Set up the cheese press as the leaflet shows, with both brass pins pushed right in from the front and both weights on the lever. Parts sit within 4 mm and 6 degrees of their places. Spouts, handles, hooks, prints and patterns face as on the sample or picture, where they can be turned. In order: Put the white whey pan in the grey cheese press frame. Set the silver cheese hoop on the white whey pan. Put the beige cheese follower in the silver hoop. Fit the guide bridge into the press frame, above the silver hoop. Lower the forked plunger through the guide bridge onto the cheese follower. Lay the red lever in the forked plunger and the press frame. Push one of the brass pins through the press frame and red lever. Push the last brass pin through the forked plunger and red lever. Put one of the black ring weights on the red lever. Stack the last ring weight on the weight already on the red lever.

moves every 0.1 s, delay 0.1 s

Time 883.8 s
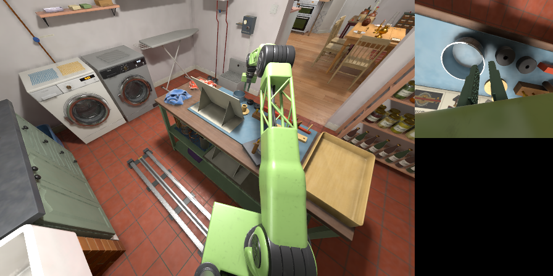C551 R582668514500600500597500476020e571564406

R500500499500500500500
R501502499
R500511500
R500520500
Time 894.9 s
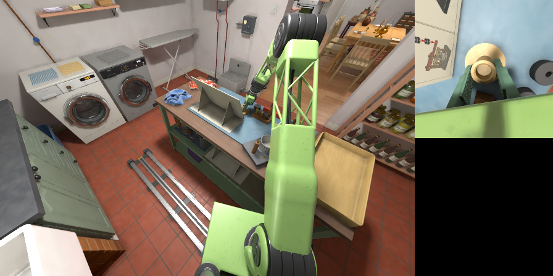C551 R573682475477597506524500597041e576538391

R501478498
R502469490500499500500
R504467481
R506465472500499500500
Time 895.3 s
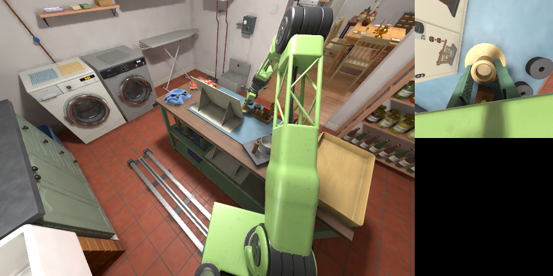C551 R574672472477597506523499597041e576529383

R507466465
R508468461499499500500
R508468460499498500500
R508468461
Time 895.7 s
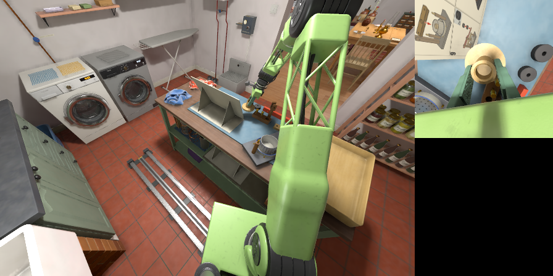C551 R577657456477597506522499598041e577513369

R508469460500499501500
R509472458
R510476456499499500500
R510481454499498499500
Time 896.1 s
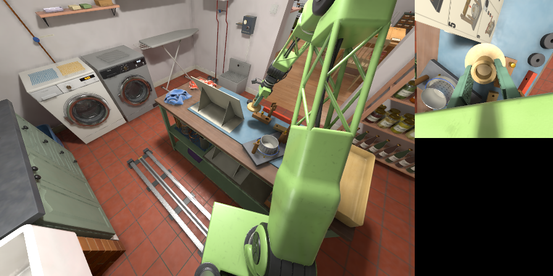C551 R581644438476597506520499598041e579499353

R510486453
R511493451500499500500
R511499450
R510505451499498500500
